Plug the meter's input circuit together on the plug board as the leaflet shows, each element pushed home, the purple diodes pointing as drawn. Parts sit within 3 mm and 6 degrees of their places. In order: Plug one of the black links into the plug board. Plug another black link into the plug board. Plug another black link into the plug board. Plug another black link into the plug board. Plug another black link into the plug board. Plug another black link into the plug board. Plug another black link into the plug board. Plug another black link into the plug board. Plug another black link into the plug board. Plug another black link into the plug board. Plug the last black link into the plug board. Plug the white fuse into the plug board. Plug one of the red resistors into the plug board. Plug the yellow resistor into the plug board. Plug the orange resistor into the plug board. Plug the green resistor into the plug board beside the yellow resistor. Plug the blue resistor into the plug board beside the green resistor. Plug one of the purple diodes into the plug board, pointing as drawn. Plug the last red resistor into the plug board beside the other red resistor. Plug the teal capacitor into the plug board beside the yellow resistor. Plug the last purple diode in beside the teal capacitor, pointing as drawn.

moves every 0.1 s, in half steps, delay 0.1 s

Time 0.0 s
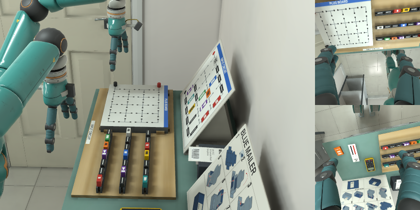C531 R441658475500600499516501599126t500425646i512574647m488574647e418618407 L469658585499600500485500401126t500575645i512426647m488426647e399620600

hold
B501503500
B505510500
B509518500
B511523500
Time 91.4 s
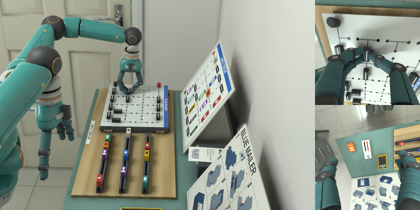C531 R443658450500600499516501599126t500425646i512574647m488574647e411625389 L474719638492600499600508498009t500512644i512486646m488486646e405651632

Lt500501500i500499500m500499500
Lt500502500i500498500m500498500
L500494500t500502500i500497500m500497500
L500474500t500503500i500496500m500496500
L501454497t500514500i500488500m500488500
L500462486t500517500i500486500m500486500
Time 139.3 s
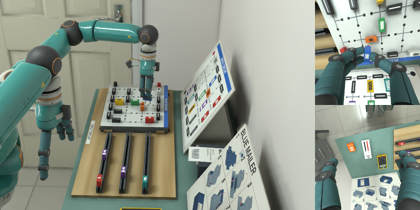C531 R443658450500600499516501599126t500425646i512574647m488574647e411625389 L494705608499600494516506599008t500512644i512487646m488486646e422653626

L509508538502476499500
L504506519502486499500
hold
hold
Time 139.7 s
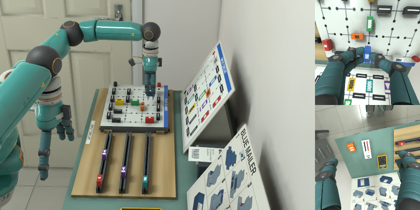C531 R443658450500600499516501599126t500425646i512574647m488574647e411625389 L496707615500600495501505600008t500512644i512487646m488486646e422654627

hold
L502516499502496499500
L503530501503492501500
L500532500
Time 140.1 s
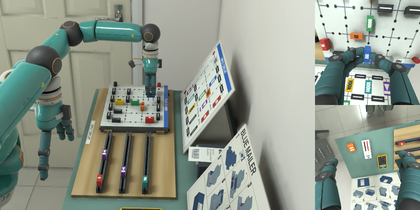C531 R443658450500600499516501599126t500425646i512574647m488574647e411625389 L496710615500600496498504600008t500512644i512487646m488486646e422654627

L502526499i500520491m500519491
L500526500
L500528500
L500530500
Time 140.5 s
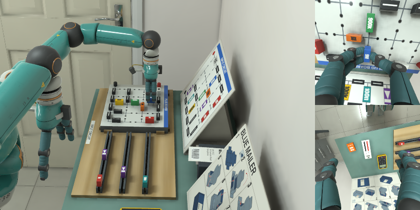C531 R443658450500600499516501599126t500425646i512574647m488574647e411625389 L496715615500600496498504600008t500512644i512487646m488487646e422655627

L500534500t500478488
L500532500t500477488i500521490m500520491
L500530500t500475486
L500512500t500474485i500522490m500520491
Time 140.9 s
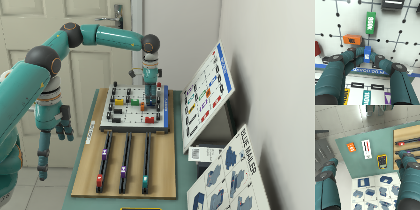C531 R443658450500600499516501599126t500425646i512574647m488574647e411625389 L496718615501600496498504600007t500512644i512488646m488487645e422656627

L500500500m500521491
L500498500t500473485
Lm500521490
hold
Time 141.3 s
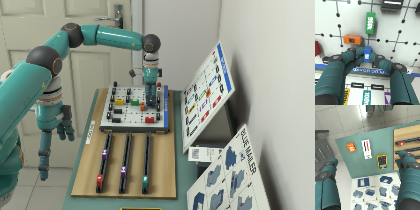C531 R443658450500600499516501599126t500425646i512574647m488574647e411626389 L496718615500600496498504600008t500512644i512487646m488487646e422656627

hold
Lt500480490i500517493m500516494
L500502500t500493497i500506498m500506498
L500500500t500501500i500499500m500499500
L500494500t500502500i500498500m500498500
L500474500t500503500i500497500m500497500
L499456498t500503500i500496500m500496500
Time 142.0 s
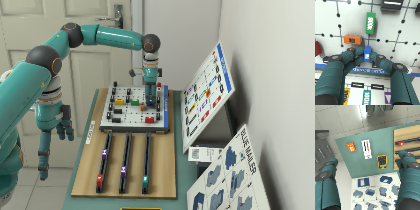C531 R443658450500600499516501599126t500425646i512574647m488574647e411625389 L496717615499600496498504600013t500515645i512485647m488484646e422655627

L498468487500510500500t500513500i500488500m500488500
L495490472501522502500t500515501i500485500m500486500e504490495
L491500451503530501500t500513501i500488500
L488500433502534499500
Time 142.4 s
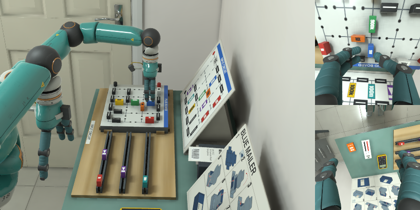C531 R443658450500600499516501599126t500425646i512574647m488574647e411625389 L495711610499600497509503600037t500527645i512473647m488473646e422653626

L485500421500536500500t500503500
L485500414500538500500
L483500412500536500500
L483500412500536500500
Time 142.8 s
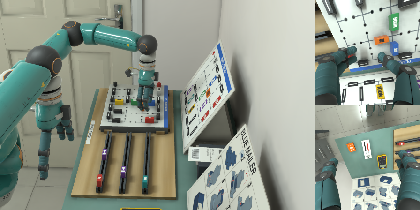C531 R443658450500600499516501599126t500425646i512574647m488574647e411625389 L492711593499600498536502593045t500532646i512469647m488469646e425654625

L483500412500536500500
L483500412500536500500
L483500412500536500500
L483500412500538500500e538496471
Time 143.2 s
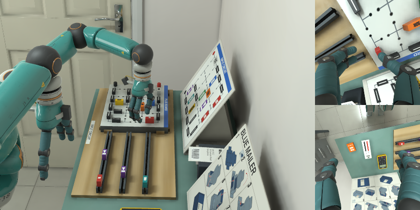C531 R443658450500600499516501599126t500425646i512574647m488574647e411625389 L489711576499600499557502582046t500532646i512469647m488469646e430654622

L485500414500536500500e541496467
L483500412500536500500
L482502413500536500500
L482500413499536498500
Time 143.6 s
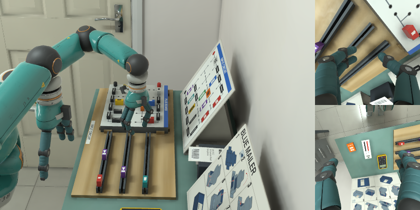C531 R443658450500600499516501599126t500425646i512574647m488574647e411626389 L485711554499600500580501560046t500532646i512469647m488469646e442655613

L483500412499536498500
L483500412500536500500
L483500412500538500500
L485500414500536500500
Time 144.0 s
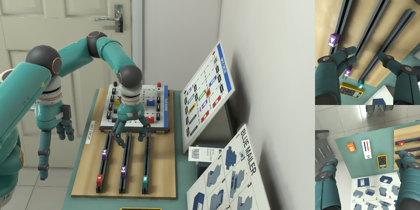C531 R443658450500600499516501599126t500425646i512574647m488574647e411626389 L481711534499600500594501535046t500532646i512469647m488469646e453656601

L484502416499536498500e538500438
L486506423499536498500e533502439
L488512440500530500500e525506451
L491516458500526500500
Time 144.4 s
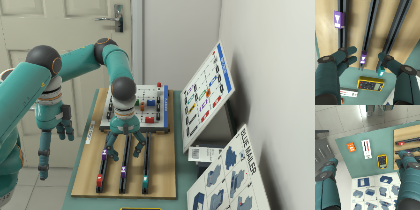C531 R443658450500600499516501599126t500425646i512574647m488574647e411626389 L478712516500600501600500508046t500532646i512469647m488469646e460657588

L497508478
L498504494498504501500
hold
L500500500
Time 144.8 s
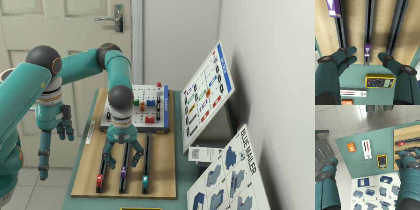C531 R443658450500600499516501599126t500425646i512574647m488574647e411625389 L477714512499600500600501499046t500532646i512469647m488469646e461658585

L500502500t500496500i500504500m500504500
L500516500t500488500i500512500m500511500
L500528500t500488500i500512500m500511500
L500528500t500488500i500512500m500511500
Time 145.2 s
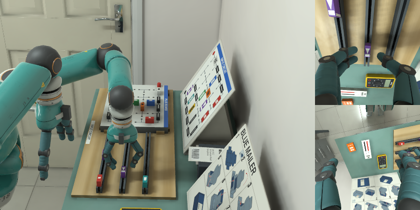C531 R443658450500600499516501599126t500425646i512574647m488574647e411625389 L477715512499600500600501499037t500528646i512473647m488473646e461658585

L500520500t500489500i500512500m500512500
L500510500499500498500t500495500i500506500
Lt500495500i500506500m500505500
Lt500494498i500505498m500503499
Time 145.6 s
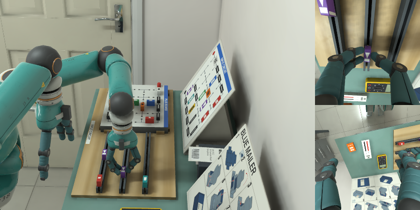C531 R443658450500600499516501599126t500425646i512574647m488574647e411625389 L477720512500600500600500499012t500515646i512486647m488486647e462660586

L500498500t500483492i500513494m500511495
L500488500t500475486i500519490m500518491
L500472500500502500500t500479489i500516493m500515493
L500454500500510500500t500480490
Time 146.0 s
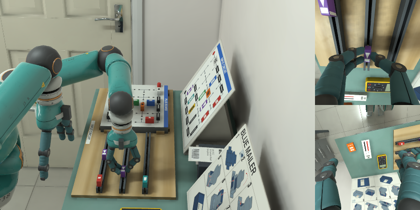C531 R443658450500600499516501599126t500425646i512574647m488574647e411625389 L477718512500600500600500499008t500513645i512488646m488487646e461659586

L501440502500520500500
L501446512501530502500m500515493
L501460526503534501500
L503480547500536500500
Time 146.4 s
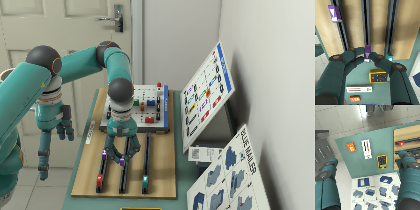C531 R443658450500600499516501599126t500425646i512574647m488574647e411625389 L477706514499600500598501481008t500513645i512488646m488487646e460655587

L502494564501536502500
L503500575501536502500e465498563
L504500580500536500500
L505500581503534501500
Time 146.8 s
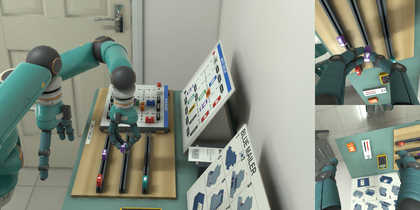C531 R443658450500600499516501599126t500425646i512574647m488574647e411626389 L478705529499600500589501455008t500513645i512488646m488487646e453655601

L503500583503536501500
L503500583501536502500
L504500580501536502500
L504502580503536501500
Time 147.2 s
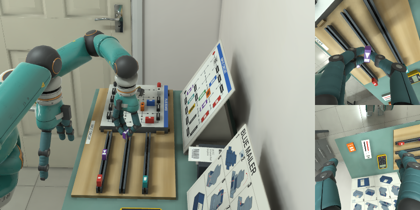C531 R443658450500600499516501599126t500425646i512574647m488574647e411626389 L478705545498600501576502435008t500513645i512488646m488487646e445655610

L503500583503536501500
L503500583503536501500
L505500581503536501500
L504500580502536499500
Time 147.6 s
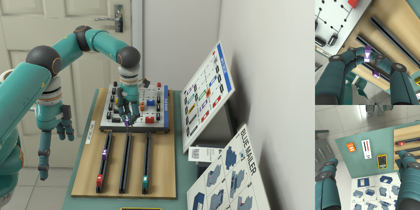C531 R443658450500600499516501599126t500425646i512574647m488574647e411626389 L479705565498600503553504415008t500513645i512488646m488487646e431655621

L503500583502536499500
L505500581503536501500
L504500580503536501500
L504502577503536501500
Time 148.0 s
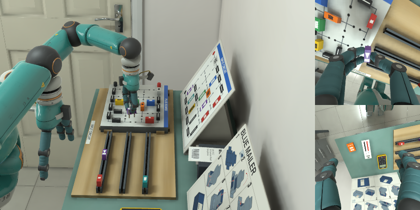C531 R443658450500600499516501599126t500425646i512574647m488574647e411626389 L480705583499600504528504404008t500513645i512488646m488487646e421653627

L504504573503536501500
L502506559502532499500
L501508540502526499500
L500504522500514500500
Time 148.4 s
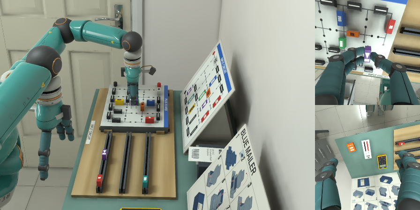C531 R443658450500600499516501599126t500425646i512574647m488574647e411626389 L480706598500600505503505400008t500513645i512488646m488487646e414651629

L502500506500504500500
hold
L501500497
hold
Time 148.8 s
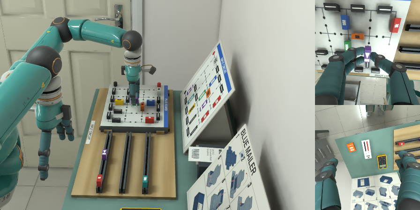C531 R443658450500600499516501599126t500425646i512574647m488574647e411626389 L481706599500600505499505400008t500513645i512488646m488487646e414651629

hold
hold
L499500498
hold
hold
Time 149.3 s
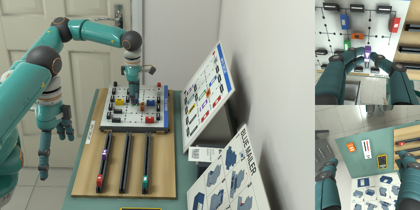C531 R443658450500600499516501599126t500425646i512574647m488574647e411626389 L480706599500600505499505400008t500513645i512488646m488487646e414651629

hold
L501518502498498504500
L501534502496494505500
L500534500
L500526500498498501500
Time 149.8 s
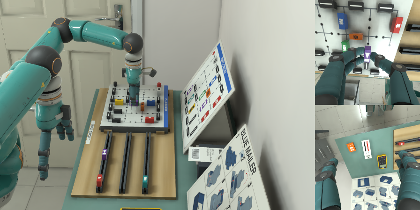C531 R443658450500600499516501599126t500425646i512574647m488574647e411626389 L480711599498600504501504400008t500513645i512488646m488487646e414652629

L500526500
L500528500
L500530500
L500534500t500479489i500517492m500516493
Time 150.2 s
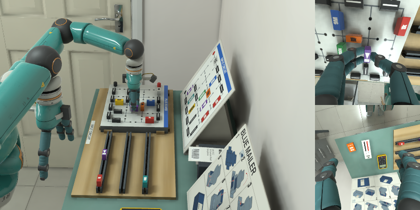C531 R443658450500600499516501599126t500425646i512574647m488574647e411626389 L480716599498600503502503400008t500512645i512488646m488487646e415653630

L498532501
L498530501t500477488i500519492m500518493
L500512500t500475487i500521491m500520492
L500500500t500474485i500523490m500522491
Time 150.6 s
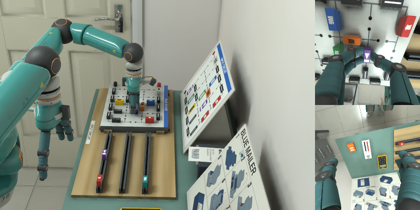C531 R443658450500600499516501599126t500425646i512574647m488574647e411626389 L480718599499600503502503400008t500511644i512487646m488486645e415653630

L501498502m500522490
hold
L500498500i500522490m500521491
Lt500475486
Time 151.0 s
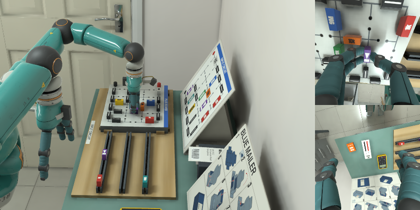C531 R443658450500600499516501599126t500425646i512574647m488574647e411626389 L480718599497600503502503400008t500512644i512487646m488487646e415653630

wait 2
Lt500476487i500521491m500520491
L501498502
Li500520491
Lt500476487m500519492
hold
Lt500477488i500519491m500518492
Lt500488495i500510497m500509497
L500500500t500499500i500501500m500501500
Lt500501500i500499500m500499500
L500498500t500502500i500497500m500497500
L500486500t500503499i500496499m500496499
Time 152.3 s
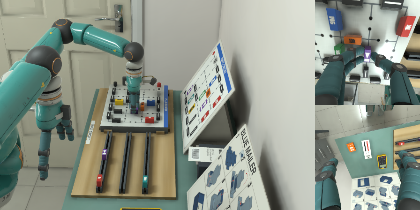C531 R443658450500600499516501599126t500425646i512574647m488574647e411626389 L480717599498600503502503400013t500515645i512486647m488485647e415653630

L500464500t500508500i500492500m500492500
L497460495500496500500t500516500i500485500m500485500
L495480482500484500500
L492496464500474500500i500491500
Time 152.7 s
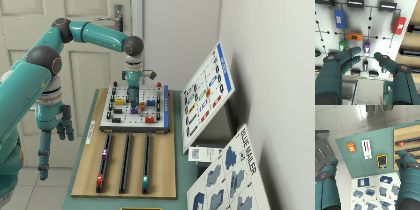C531 R443658450500600499516501599126t500425646i512574647m488574647e411626389 L480711597498600503507503400038t500528645i512473647m488472646e415652629

L488502443498470501500t500504500
L485502428498466501500
L483500419499464498500e528500488
L482500418499464498500
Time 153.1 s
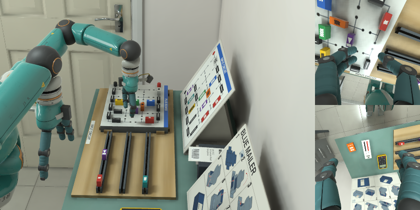C531 R443658450500600499516501599126t500425646i512574647m488574647e411625389 L477711583497600502532503405045t500532645i512469647m488469646e419653628

L481500416497464499500
L481502419498464501500
L482500418498464501500
L481500416498464501500
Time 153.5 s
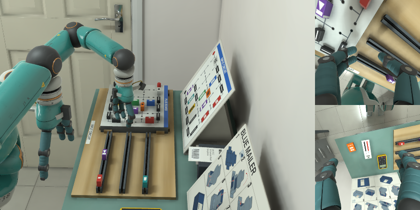C531 R443658450500600499516501599126t500425646i512574647m488574647e411625389 L473711567498600501553502415046t500532645i512469647m488469646e426654625

L481500416499466498500
L481500416499466498500e554502458
L482500418498464501500e553500457
L482500418498464501500e554502451
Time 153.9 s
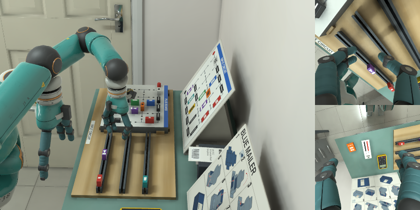C531 R443658450500600499516501599126t500425646i512574647m488574647e411625389 L469711548498600500574502432046t500532645i512469647m488469646e438656617

L481500419500464500500
L482500418499464498500
L481500416499464498500
L481500416500464500500
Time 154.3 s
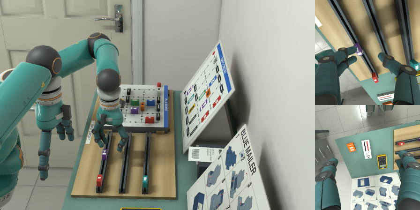C531 R443658450500600499516501599126t500425646i512574647m488574647e411625389 L465711527499600500591501458046t500532645i512469647m488469646e453656601

L482500418498464501500
L481502419497464499500e535492427
L481504423499466498500e530488426
L486508434500468500500
